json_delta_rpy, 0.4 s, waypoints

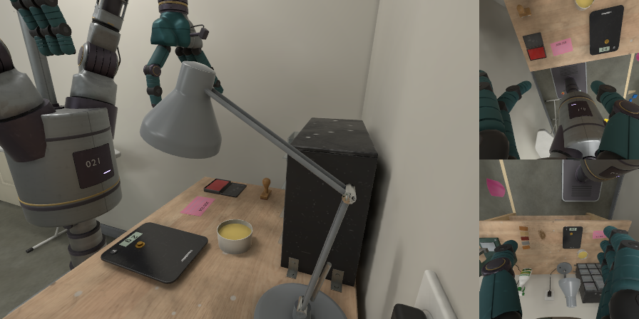R 406 -326 501, 0 2 -100, 0 100 2, 202, tips 0 -119 232, 37 116 235, 0 116 235, -37 116 235. L 521 74 374, -1 1 -100, -19 -98 -1, 148, tips 0 94 232, 37 -161 209, 0 -82 235, -37 -161 209. Camera 1003 -597 424, -36 88 -31, 93 38 0

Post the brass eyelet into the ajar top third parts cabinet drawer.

{"right": {"position": {"x": -0.3, "y": -22.1, "z": -0.3}, "rotation": {"roll": -1.1, "pitch": 0.0, "yaw": -0.2}, "thumb": {"thumb_x": 0.0, "thumb_y": 0.1, "thumb_z": 0.0}, "index": {"index_x": 0.0, "index_y": -0.1, "index_z": 0.0}, "middle": {"middle_x": 0.0, "middle_y": -0.1, "middle_z": 0.0}, "ring": {"ring_x": 0.0, "ring_y": -0.1, "ring_z": 0.0}}, "left": {"position": {"x": -3.2, "y": -52.1, "z": -65.5}, "rotation": {"roll": -0.6, "pitch": -0.3, "yaw": -6.1}, "grip": 0.58, "thumb": {"thumb_x": 0.0, "thumb_y": -14.2, "thumb_z": 0.1}, "index": {"index_x": 0.0, "index_y": -3.1, "index_z": -2.4}, "middle": {"middle_x": 0.0, "middle_y": 19.4, "middle_z": 0.0}, "ring": {"ring_x": 0.0, "ring_y": -3.1, "ring_z": -2.4}}}
